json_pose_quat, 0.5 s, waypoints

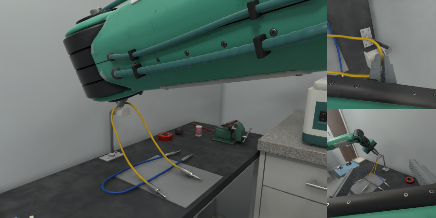R 393 -574 1224, 77 63 -7, 64 -77 -1, 110. L 747 -196 1053, 53 -12 -84, 75 -40 52, 5. Camera 226 400 1199, 51 -83 -21, -85 -52 1
{"right": {"position": [0.393, -0.574, 1.224], "rotation": [0.235, -0.690, -0.243, -0.640], "gripper": 0.110}, "left": {"position": [0.747, -0.196, 1.053], "rotation": [0.197, 0.812, 0.511, 0.199], "gripper": 0.005}}

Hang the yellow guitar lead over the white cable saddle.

{"right": {"position": [0.392, -0.574, 1.224]}, "left": {"gripper": 0.017}}
